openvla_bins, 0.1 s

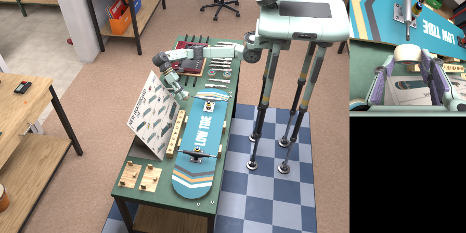R 50 -128 1820, 55 83 11, -24 28 -93, 50. Base. Camera 1346, -7 -69 -72

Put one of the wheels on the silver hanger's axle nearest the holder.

134 129 126 128 127 127 64 128 128 128
